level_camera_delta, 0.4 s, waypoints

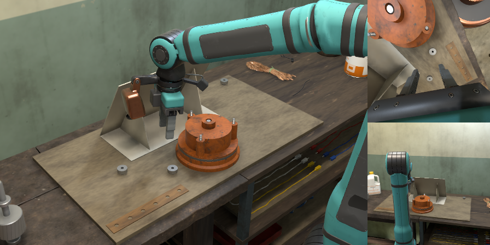R -43 691 1048, -7 100 -2, 31 1 -95, 50. Camera 841, 0 54 84, 100 0 0

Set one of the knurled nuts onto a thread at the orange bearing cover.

R393545482498515508500
